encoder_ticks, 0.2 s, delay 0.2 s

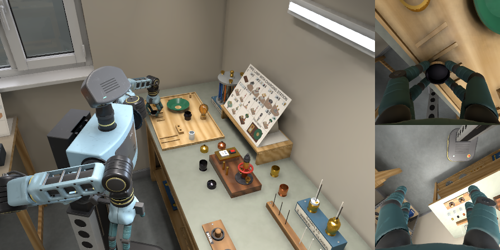R joints 37 133 -9 116 -43 102 103, 269 -388 425, 0 0 -100, 0 100 0, 112, tips 19 -66 131, 19 66 131, -19 66 131, -19 -66 131. L joints 98 134 -114 68 -89 71 -71, -7 725 41, 0 0 -100, 100 -9 0, 26, tips 20 21 130, 19 -21 130, -19 -22 130, -19 23 131. Torso joints 766. Base. Camera 531 -869 1175, -16 79 -59, 98 20 0
2469,3567,1949,3368,1561,3214,3223,112,19,-66,131,19,66,131,-19,66,131,-19,-66,131,3165,3576,753,2818,1039,2859,1246,26,20,21,130,19,-21,130,-19,-22,130,-19,23,131,766,0,0,2048

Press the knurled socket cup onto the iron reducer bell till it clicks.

2470,3566,1947,3369,1560,3213,3223,112,19,-66,131,19,66,131,-19,66,131,-19,-66,131,3076,3623,852,3023,1032,2903,1391,11,19,9,125,19,-1,122,-19,-1,123,-19,0,122,767,0,0,2048
